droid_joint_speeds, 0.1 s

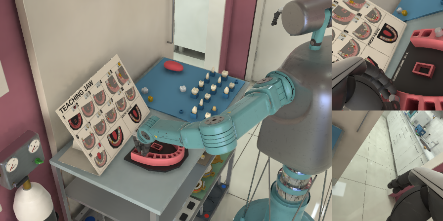R joints 68 74 -28 136 73 -104 61, 400 -330 272, 0 0 -100, 98 -20 0, 96, tips 15 -12 123, 21 106 124, 4 106 125. L joints 65 106 -84 105 107 -28 -23, 370 538 63, 0 0 -100, -98 19 0, 12, tips 15 -33 123, 23 -59 124, 7 -61 125. Torso joints 303. Base. Camera -495 1203 1133, 58 -52 -63, -67 -75 1

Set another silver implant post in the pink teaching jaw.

[0.01, -0.01, 0.00, 0.00, 0.00, -0.01, 0.01, 0.00, 0.000, 0.000, 0.000, 0.000, 0.000, 0.000, 0.000, 0.000, 0.000, -0.31, 0.06, 0.21, 0.33, -1.77, 0.05, 2.54, 0.88, 0.000, 0.000, 0.000, 0.000, 0.000, 0.000, 0.000, 0.000, 0.000, 0.000, 0.000, 0.000, 0.00]
